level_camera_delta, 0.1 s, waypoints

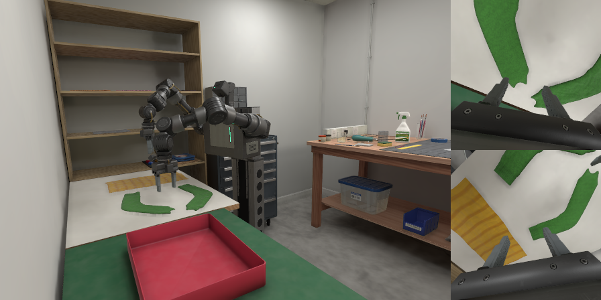R -416 220 1365, 1 100 0, 18 0 -98, 69. L -285 357 1131, 0 100 0, 71 0 71, 69. Base. Camera 461, -1 17 99, 100 3 0

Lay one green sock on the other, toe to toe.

R475539492500533501488 L501510500500500500488 B500500500
